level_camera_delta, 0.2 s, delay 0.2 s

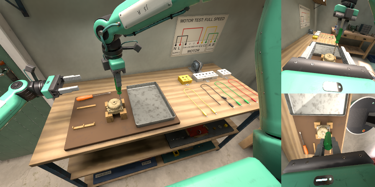R -98 306 404, 0 100 1, 43 1 -90, 21. L -291 323 422, 97 -2 26, 26 0 -97, 75. Base. Camera 581, 0 68 73, 100 0 0

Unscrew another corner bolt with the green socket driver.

R498513498500504500479 L499500499 B500500500
